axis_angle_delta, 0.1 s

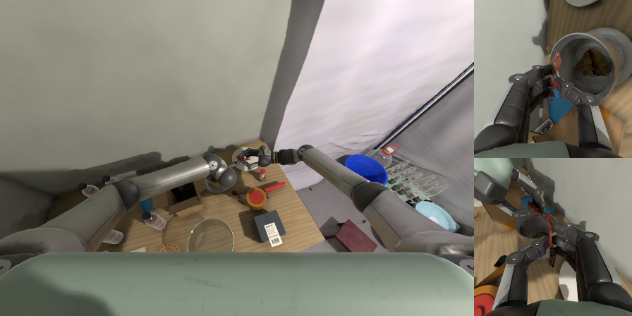R 595 -31 182, 16 94 -30, 98 -11 15, 0, tips 0 -10 144, 23 7 147, 0 5 146, -23 8 147. L 564 112 165, 66 31 -69, -63 -27 -73, 0, tips 0 9 144, 23 -6 147, 0 -5 146, -23 -7 146. Base. Head 0 54. Camera 129 -1 849, 58 0 -82, 0 -100 0

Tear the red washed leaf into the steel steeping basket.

right position: 0.0 0.0 0.0; thumb: 0.0 1.9 -1.0; index: 0.0 -1.3 -0.6; middle: 0.0 -0.5 -0.2; ring: 0.0 -1.4 -0.7
left position: -0.1 0.0 -0.5; rotation: -0.59 -0.27 -0.76 0.1; thumb: 0.0 -2.0 -1.0; index: 0.0 1.2 -0.6; middle: 0.0 0.9 -0.4; ring: 0.0 1.2 -0.6
base: 0.0 0.0 0.0
